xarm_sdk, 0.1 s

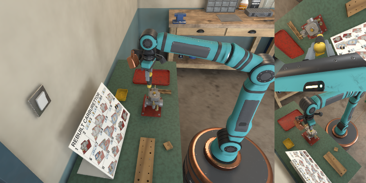R 615 121 289, 0 0 -100, -3 100 0, 31. Camera 338 846 871, 33 -67 -66, -91 -41 -4
arm.set_servo_cartesian([615.4, 120.8, 289.3, 179.8, -0.1, -178.4])
arm.set_gripper_position(239)

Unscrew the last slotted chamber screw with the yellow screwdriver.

arm.set_servo_cartesian([614.9, 119.7, 288.1, 180.3, 0.1, -195.4])
arm.set_gripper_position(167)
